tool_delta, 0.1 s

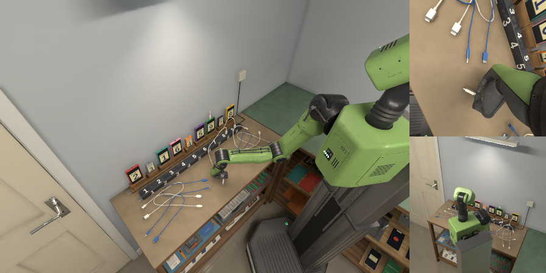R 81 1028 671, 54 84 3, -80 50 32, 0, tips 17 38 107, 19 53 109, 6 43 68, -10 40 61. Base. Camera 1041, -2 72 70, 100 3 0

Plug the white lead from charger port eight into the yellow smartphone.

R499497495500500500500t503521485i505480484m500500498r500500498 B500500500
